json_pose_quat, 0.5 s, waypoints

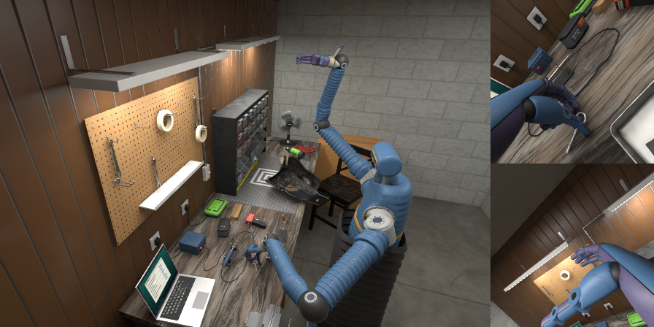R 491 -195 1114, 35 94 -5, 93 -34 11, 116, tips 15 -27 139, 23 111 142, 6 111 142, -11 112 137. L 630 274 18, -2 0 -100, -99 13 2, 39, tips 15 -14 145, 24 -69 142, 6 -69 142, -8 -32 71. Camera 300 1476 1331, 28 -84 -46, -95 -32 1
{"right": {"position": [0.491, -0.195, 1.114], "rotation": [0.360, -0.571, -0.448, -0.586], "gripper": 0.116, "thumb": [0.015, -0.027, 0.139], "index": [0.023, 0.111, 0.142], "middle": [0.006, 0.111, 0.142], "ring": [-0.011, 0.112, 0.137]}, "left": {"position": [0.630, 0.274, 0.018], "rotation": [0.007, 0.659, -0.752, -0.008], "gripper": 0.039, "thumb": [0.015, -0.014, 0.145], "index": [0.024, -0.069, 0.142], "middle": [0.006, -0.069, 0.142], "ring": [-0.008, -0.032, 0.071]}}

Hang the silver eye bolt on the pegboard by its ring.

{"right": {"position": [0.490, -0.194, 1.114], "rotation": [0.360, -0.570, -0.448, -0.587]}, "left": {"position": [0.630, 0.274, 0.013], "gripper": 0.031, "thumb": [0.015, -0.018, 0.145], "index": [0.024, -0.065, 0.142], "middle": [0.006, -0.063, 0.142], "ring": [-0.009, -0.032, 0.070]}}
